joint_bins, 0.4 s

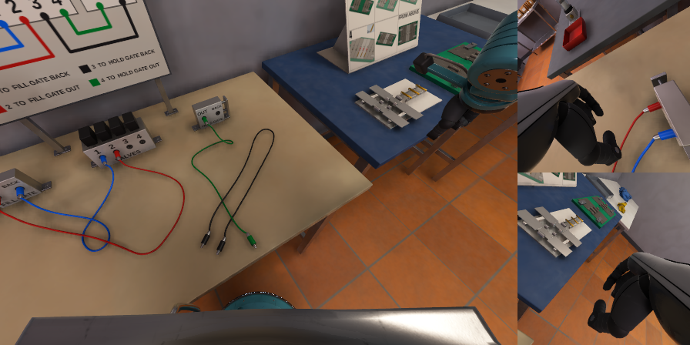R joints 94 69 -79 125 57 -110 108, 455 -382 180, 0 0 -100, 50 -87 0, 10, tips 17 29 106, 18 65 107, 6 44 74. L joints 115 92 -113 105 -105 106 -26, 336 564 99, 18 -9 -98, 76 -62 20, 18, tips 17 -24 107, 17 -70 108, 6 -43 73. Torso joints 271. Base. Head -1 56. Camera 154 -2 493, 56 -1 -83, -2 -100 0

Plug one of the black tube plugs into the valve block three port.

128 128 128 128 128 128 128 28 128 128 128 128 128 128 128 128 128 117 106 133 150 174 137 233 48 128 128 128 128 128 128 128 128 129 128 128 128 128 128 128
